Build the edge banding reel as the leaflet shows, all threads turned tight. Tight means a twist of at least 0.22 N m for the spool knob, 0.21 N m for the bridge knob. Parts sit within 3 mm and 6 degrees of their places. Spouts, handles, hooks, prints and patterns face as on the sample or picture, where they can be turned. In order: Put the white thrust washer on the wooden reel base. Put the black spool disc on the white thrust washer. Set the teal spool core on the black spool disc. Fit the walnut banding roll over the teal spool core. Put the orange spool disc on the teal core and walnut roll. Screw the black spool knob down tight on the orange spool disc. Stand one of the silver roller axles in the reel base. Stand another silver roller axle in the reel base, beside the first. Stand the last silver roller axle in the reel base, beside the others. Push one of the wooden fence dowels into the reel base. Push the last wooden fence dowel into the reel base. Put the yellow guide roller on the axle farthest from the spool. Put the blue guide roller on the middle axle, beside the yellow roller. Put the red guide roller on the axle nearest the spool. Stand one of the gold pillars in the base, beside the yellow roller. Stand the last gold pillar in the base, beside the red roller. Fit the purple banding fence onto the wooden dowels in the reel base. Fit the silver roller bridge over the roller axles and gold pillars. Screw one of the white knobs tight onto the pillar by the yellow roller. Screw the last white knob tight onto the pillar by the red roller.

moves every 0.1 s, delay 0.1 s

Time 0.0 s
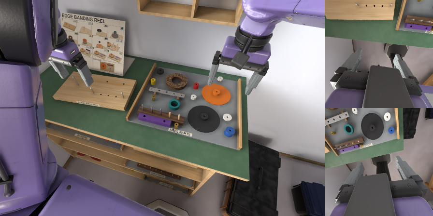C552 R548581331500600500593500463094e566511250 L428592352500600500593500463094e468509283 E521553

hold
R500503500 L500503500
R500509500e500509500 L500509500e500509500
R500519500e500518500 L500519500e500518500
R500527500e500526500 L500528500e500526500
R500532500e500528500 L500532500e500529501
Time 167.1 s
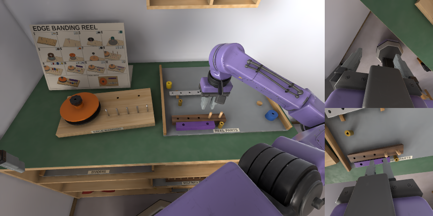C552 R546620345498600501600502503025e613592300 L391611279500600500586500551094e443507234 E469552

R508512499e501505492
Re500501497
hold
hold
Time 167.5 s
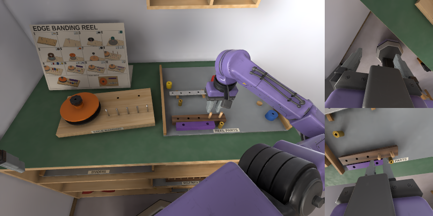C552 R551624344500600500600500502025e614596295 L391611279500600500586500551094e443507234 E469552

R500500500
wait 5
R501507501
R501514501
R501519501
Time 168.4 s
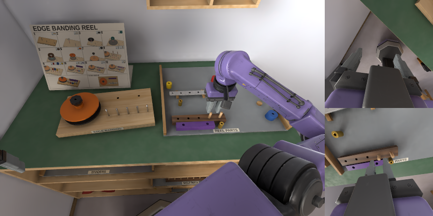C552 R551626345500600500600500502025e614596295 L391611279500600500586500551094e443507234 E469552

R500520500
R500518500
R500514500e497511496
R500509500e498508497
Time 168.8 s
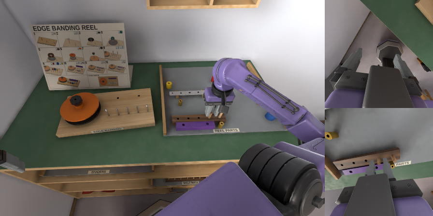C552 R551632345500600500600500502025e613599293 L391611279500600500586500551094e443507234 E469552

Re498505499
hold
R500500500500500500475
hold
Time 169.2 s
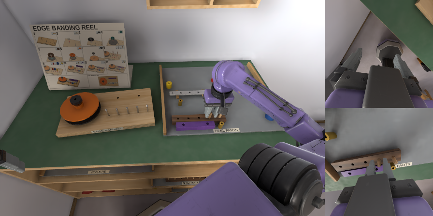C552 R551633345500600500600500502025e613601292 L391611279500600500586500551094e443507234 E469552

hold
hold
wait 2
R500490500
R499480500
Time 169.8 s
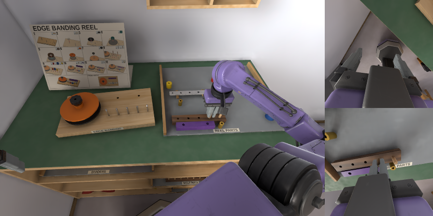C552 R551633345500600500600500502009e613601292 L391611279500600500586500551094e443507234 E469552

R496471501
R491468504
R478472511
R463478519
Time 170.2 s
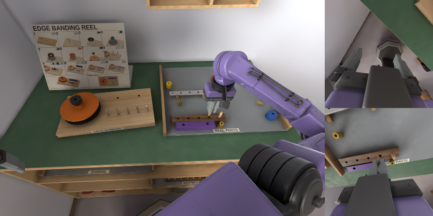C552 R549624346500600500600500502009e613595296 L391611279500600500586500551094e443507234 E469552

R450487525
R443492529500500500500
R439496529
R437498529
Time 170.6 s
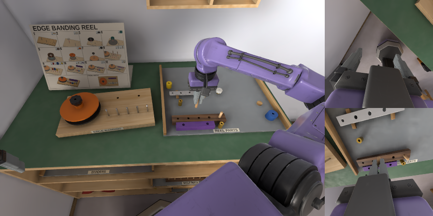C552 R534620353501600499600499503009e608573311 L391611279500600500586500551094e443507234 E469552

R435500527
R434501526
R432502523
R432502521e432480525
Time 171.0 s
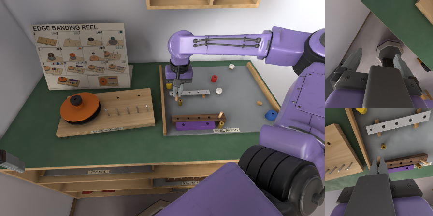C552 R513620362501600499600499502009e589550325 L391611279500600500586500551094e443507234 E469552

R431502519e432489522
R431503517e433496518
R431503515e432501514
R431503514e432505510
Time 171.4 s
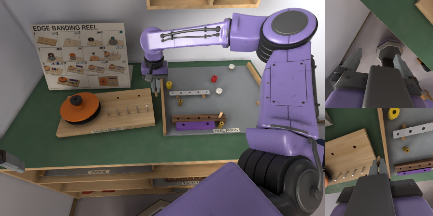C552 R491620369501600499600499502009e566544333 L391611279500600500586500551094e443507234 E469552

R431503512e432509506
R431503510e432513501
R431504508e432518497
R433506506e433523493
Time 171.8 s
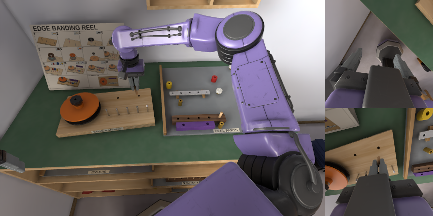C552 R469621373501600499600499503009e543546335 L391611279500600500586500551094e443507234 E469552

R441509505
R453514504
R470516503
R485516502
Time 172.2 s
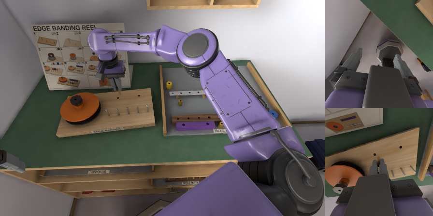C552 R450625375501600499600499503009e523554333 L392611279500600500586500551094e443507234 E469552

R495511501
R499506501
hold
hold
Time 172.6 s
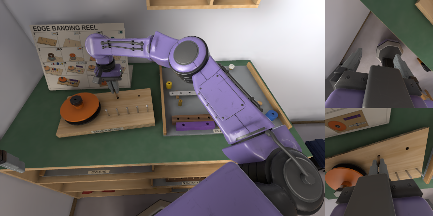C552 R447628375500600500600500503009e518558332 L391611279500600500586500551094e443507234 E469552

hold
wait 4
R501501500
R501503499
R501505499
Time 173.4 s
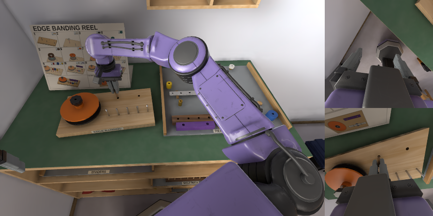C552 R448628375500600500600500503009e518558332 L391611279500600500586500551094e443507234 E469552

R500506500
R500507500
R500507500
R500507500
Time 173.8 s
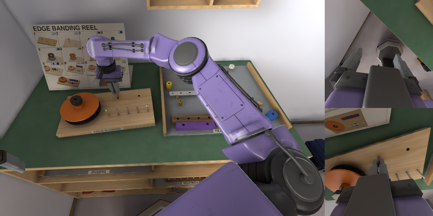C552 R448630375500600500600500503009e518559332 L391611279500600500586500551094e443507234 E469552

R500508500
R500509501
R500511501
R500512501
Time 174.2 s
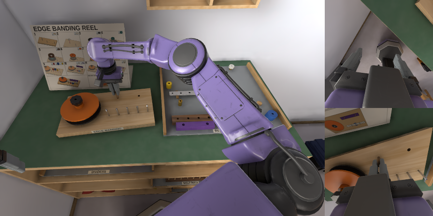C552 R447631375500600500600500503009e517559333 L391611279500600500586500551094e443507235 E469552

R500513501
R500515501
R501516500
R501516500
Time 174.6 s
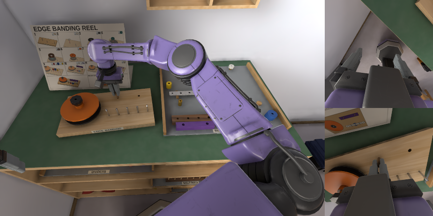C552 R447632376500600500600500503009e517560333 L391611279500600500586500551094e443507235 E469552

R501516500
R500501501500500500500
hold
hold
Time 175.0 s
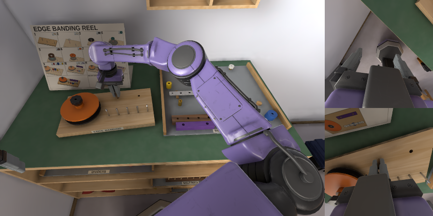C552 R447634376500600500600500502009e517560333 L391611279500600500586500551094e443507235 E469552

hold
hold
hold
R500498501500500500514
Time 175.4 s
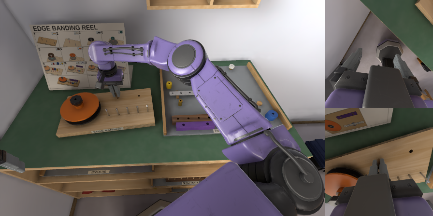C552 R448634375500600500600500503009e517560332 L391611279500600500586500551094e443507234 E469552

R500498500
hold
hold
hold
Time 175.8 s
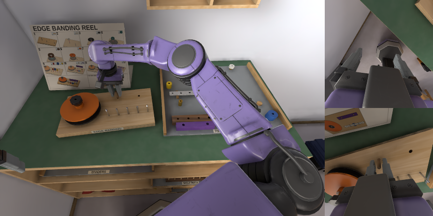C552 R448634375500600500600500503023e517560332 L391611279500600500586500551094e443507234 E469552

hold
R501492499
R500485499
R500481499
R500483499
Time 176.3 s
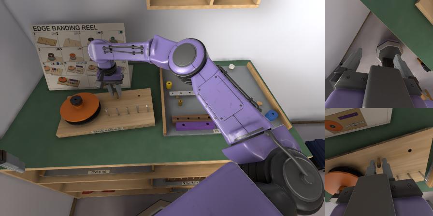C552 R448632375500600500600500503023e518559332 L391611279500600500586500551094e443507234 E469552

R500489499
R500494500
hold
R500499500500500500477
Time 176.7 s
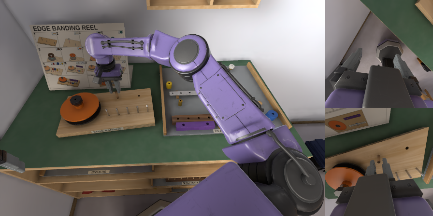C552 R448627375500600500600500503023e518557332 L391611279500600500586500551094e443507235 E469552

hold
hold
hold
hold
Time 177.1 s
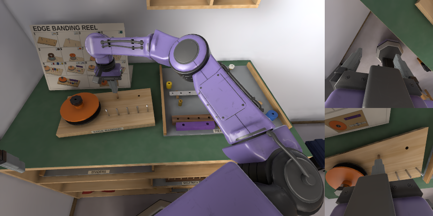C552 R448627375500600500600500503000e518556332 L391611279500600500586500551094e443507234 E469552

R500502500
R500503500
R500505500
R500505500
R500506500
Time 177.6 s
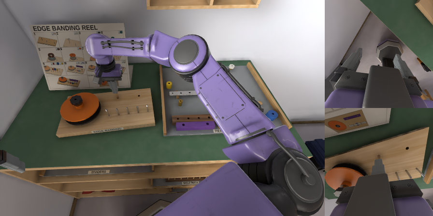C552 R448628375500600500600500503000e518557332 L391611279500600500586500551094e443507235 E469552

R501508500
R501510501
R501512501
R501514501
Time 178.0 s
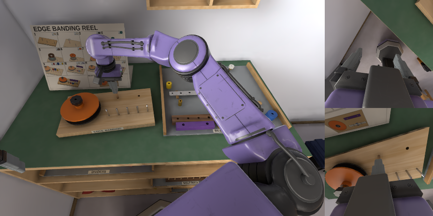C552 R447628375499600500600501503000e518557332 L391611279500600500586500551094e443507235 E469552

R501515501
R500517501
R500518501
R500518501
